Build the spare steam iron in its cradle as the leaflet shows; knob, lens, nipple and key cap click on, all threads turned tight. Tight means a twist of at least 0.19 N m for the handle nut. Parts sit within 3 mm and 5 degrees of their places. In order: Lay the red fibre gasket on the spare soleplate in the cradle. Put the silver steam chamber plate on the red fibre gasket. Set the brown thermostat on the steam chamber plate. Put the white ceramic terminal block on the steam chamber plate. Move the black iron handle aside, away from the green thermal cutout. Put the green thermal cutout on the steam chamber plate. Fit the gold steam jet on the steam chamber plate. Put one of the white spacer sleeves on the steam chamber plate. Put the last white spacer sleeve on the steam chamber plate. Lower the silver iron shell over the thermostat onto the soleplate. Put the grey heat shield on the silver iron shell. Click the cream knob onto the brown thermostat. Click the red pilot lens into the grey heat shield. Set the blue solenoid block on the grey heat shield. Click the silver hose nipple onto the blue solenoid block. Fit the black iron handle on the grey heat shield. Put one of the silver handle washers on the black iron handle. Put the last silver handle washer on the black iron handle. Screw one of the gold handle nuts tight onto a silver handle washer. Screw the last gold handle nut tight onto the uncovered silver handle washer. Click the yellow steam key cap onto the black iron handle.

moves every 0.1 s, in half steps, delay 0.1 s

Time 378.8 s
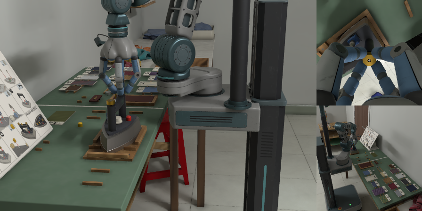C518 R468583560500600500600500504019t500481658i519500658m500519658r481500657e526499598

R500498500499516501500
R500498500499544501500
R500500500500572500500e514498474
R499500499500596500500t500514493i478500488m500477488r519500490
R499498499500608500500t500515492i475500486m500475486r522500488
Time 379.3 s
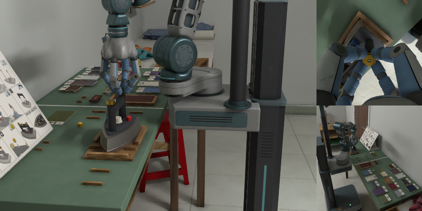C518 R468583560500600500594500466018t500482657i518500658m500518658r481500657e528499595

R500498500500612500500t500517491i473500484m500473484r524500486
R500500500500612500500i471500483m500471483r525500485
R500500500500612500500e511494471
R500498500500614500500
R500498500500614500500
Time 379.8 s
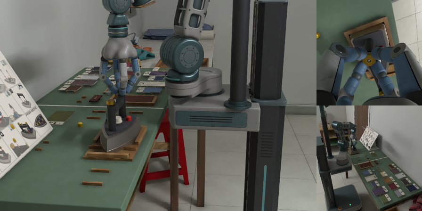C518 R468583560500600500519500402017t500482657i518500658m500518658r482500657e531498588

R500500500500612500500
R500500500500612500500t500515492i475501486m501475486r522501488
R500500500500612500500t500513493i478501488m501478488r519501489
R500500500500612500500t500515492i475501486m501475486r522501488
R500500500501610499500t500517491i473501484m501472484r524501486
